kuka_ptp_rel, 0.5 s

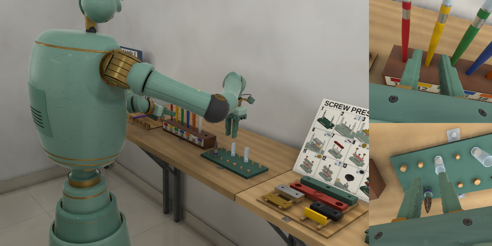R joints 65 47 -60 92 109 -118 -103, 515 -295 103, 0 0 -100, 1 -100 0, 24. L joints 72 22 -111 119 31 -124 -29, 473 64 107, 93 1 -37, 1 -100 0, 25. Torso joints 325. Base. Camera -523 -1304 647, 58 74 -33, 79 -62 1

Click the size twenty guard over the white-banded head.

R: PTP_REL {A1 -1.84, A2 0.62, A3 0.84, A4 -1.41, A5 -2.11, A6 2.18, A7 -3.40}
L: PTP_REL {A1 -0.02, A2 -0.06, A3 0.03, A4 -0.04, A5 0.04, A6 -0.04, A7 -0.02}
